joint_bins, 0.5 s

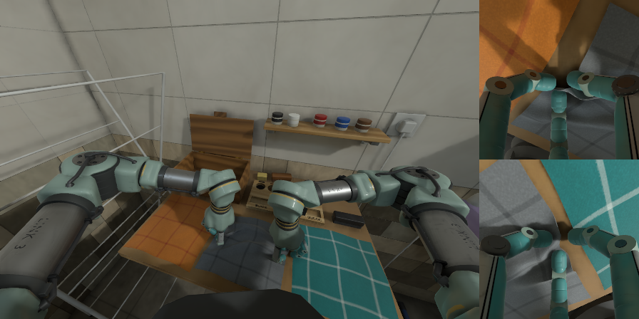R joints 87 37 -97 128 -132 113 45, 362 -166 12, -5 -14 -99, -98 -17 8, 19, tips 0 -17 142, 17 10 144, -14 8 142. L joints 93 16 -104 108 -126 102 11, 439 51 13, 5 13 -99, 65 -76 -7, 13, tips 0 18 142, 11 -6 140, -10 -6 140. Torso joints 297. Base. Head -3 33. Camera 115 -6 532, 83 -5 -55, -6 -100 0

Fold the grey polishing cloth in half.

129 128 128 127 129 128 127 60 128 133 123 89 105 108 168 105 108 128 128 128 127 128 128 127 86 128 146 136 148 117 138 106 115 139 128 128 128 128 128 128
